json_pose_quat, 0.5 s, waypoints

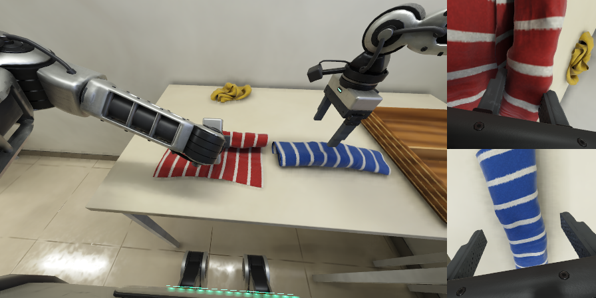R 436 -254 121, 1 0 -100, 100 -2 1, 95. L 457 43 45, 75 -2 -67, 67 -2 75, 36. Base. Head 3 49. Camera 118 4 385, 66 3 -75, 5 -100 0
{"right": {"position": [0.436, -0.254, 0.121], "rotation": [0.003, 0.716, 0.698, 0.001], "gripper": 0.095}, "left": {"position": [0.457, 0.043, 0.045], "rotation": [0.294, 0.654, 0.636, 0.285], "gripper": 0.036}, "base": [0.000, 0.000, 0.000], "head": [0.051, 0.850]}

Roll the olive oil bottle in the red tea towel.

{"right": {"position": [0.437, -0.254, 0.122]}, "left": {"position": [0.458, 0.044, 0.042], "rotation": [0.327, 0.639, 0.621, 0.315], "gripper": 0.026}, "head": [0.052, 0.850]}
